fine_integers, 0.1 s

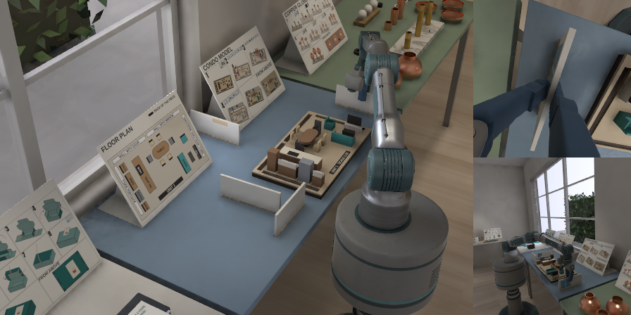R 373 -677 68, 0 1 -100, 2 100 1, 7. Base. Camera -412 1600 1463, 42 -69 -58, -86 -51 -1
37297,-67652,6816,-250,-31375,-149,697,0,0,0

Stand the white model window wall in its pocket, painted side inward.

37316,-67639,7493,-661,-31359,-169,22,0,3,0
